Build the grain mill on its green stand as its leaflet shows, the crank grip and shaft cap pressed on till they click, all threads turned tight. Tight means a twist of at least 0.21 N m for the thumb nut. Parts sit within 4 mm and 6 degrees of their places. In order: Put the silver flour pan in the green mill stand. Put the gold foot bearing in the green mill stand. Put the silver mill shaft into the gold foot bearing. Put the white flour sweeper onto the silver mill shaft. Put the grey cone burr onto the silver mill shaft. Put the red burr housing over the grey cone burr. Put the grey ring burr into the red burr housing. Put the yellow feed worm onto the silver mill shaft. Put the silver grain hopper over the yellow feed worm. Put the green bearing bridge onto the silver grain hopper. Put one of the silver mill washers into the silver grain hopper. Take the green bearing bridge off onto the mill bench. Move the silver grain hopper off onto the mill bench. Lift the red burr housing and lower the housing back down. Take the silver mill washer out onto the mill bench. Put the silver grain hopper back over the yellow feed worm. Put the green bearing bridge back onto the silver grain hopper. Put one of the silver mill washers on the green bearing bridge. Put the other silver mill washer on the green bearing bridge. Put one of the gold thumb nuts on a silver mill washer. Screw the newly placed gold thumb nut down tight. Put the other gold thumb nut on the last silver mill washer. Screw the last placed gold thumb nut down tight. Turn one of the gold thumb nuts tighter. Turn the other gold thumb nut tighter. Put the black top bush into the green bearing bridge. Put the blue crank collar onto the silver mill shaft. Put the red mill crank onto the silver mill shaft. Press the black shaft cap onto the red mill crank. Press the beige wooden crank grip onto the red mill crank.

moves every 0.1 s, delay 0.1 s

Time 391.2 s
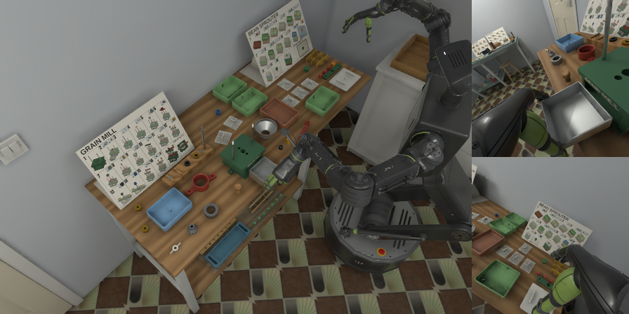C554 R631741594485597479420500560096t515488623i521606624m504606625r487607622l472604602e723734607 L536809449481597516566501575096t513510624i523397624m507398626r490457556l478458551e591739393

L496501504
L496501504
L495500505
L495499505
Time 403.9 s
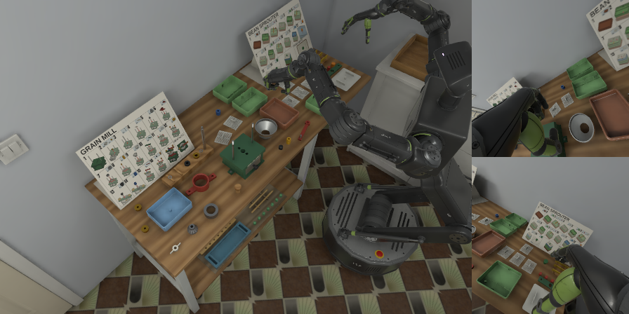C554 R629741591484597479421500561096t515488623i521606624m504606625r487607622l472604602e721734603 L535753516494600495589503454026t516481607i516425608m506456575r490460566l478461559e585715434

B512542487
B515548485
B516552484
B517558483
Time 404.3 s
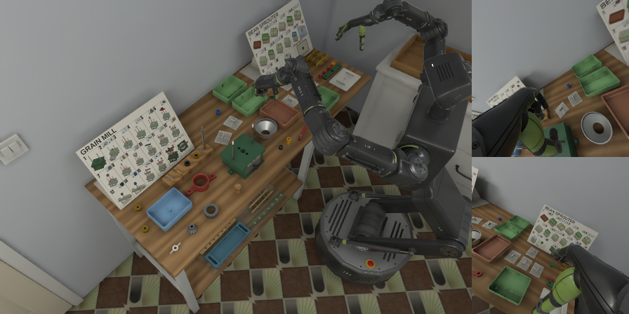C554 R621741580484597480423500563096t515488623i521606624m504606625r487607622l472604602e713734589 L525754509494600495587503451026t516481607i516425608m506456575r490460566l478461559e571715425

B518562481
B520565480
B520566480
B520567479
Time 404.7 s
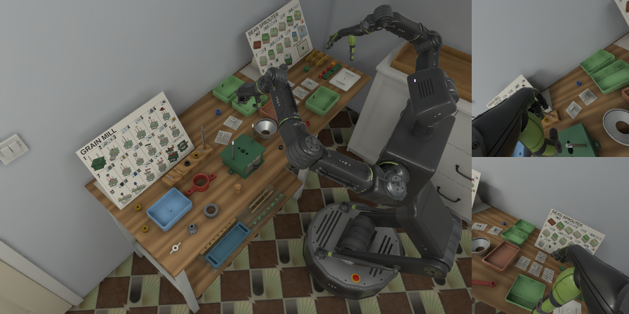C554 R606741562483597481427500568096t515488623i521606624m504606625r487607622l472604602e700734567 L505754497493600496584503445026t516481607i516425608m506456575r490460566l478461559e549715412

B520567479
B520566480
B520564481
B518560481
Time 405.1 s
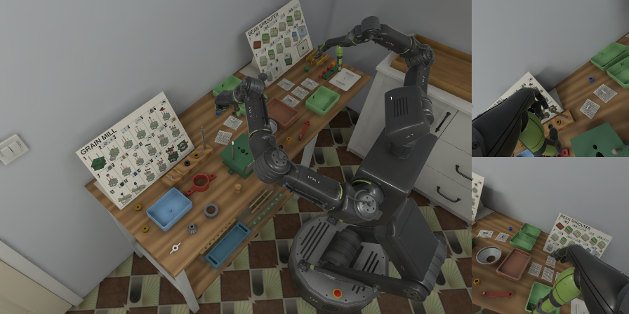C554 R590741546481597482431500573096t515488623i521606624m504606625r487607622l472604602e684734545 L486754487493600496580503440026t516481607i516425608m506456575r490460566l478461559e524715400

B517556482
B516552484
B514546486
B511540488
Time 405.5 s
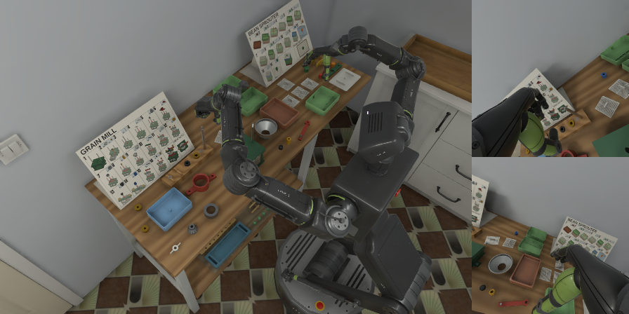C554 R577741534481597483435500576096t515488623i521606624m504606625r487607622l472604602e670734526 L470754481493600496577503436026t516481607i516425608m506456575r490460566l478461559e502715390

B509533490
B508526492
B505518494
B503509497
